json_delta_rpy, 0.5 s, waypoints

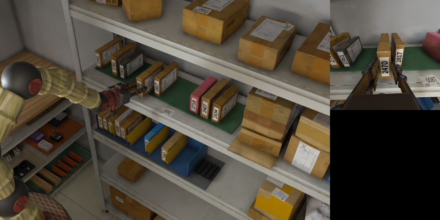R 763 53 453, 94 2 -34, 2 -100 0, 33. Base. Camera -233 -797 1483, 61 43 -67, 58 -81 0

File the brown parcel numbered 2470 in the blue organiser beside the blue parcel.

{"arm": {"position": {"x": -193.3, "y": -4.3, "z": -5.7}, "rotation": {"roll": -0.1, "pitch": -0.1, "yaw": -0.1}, "grip": 0.00}}
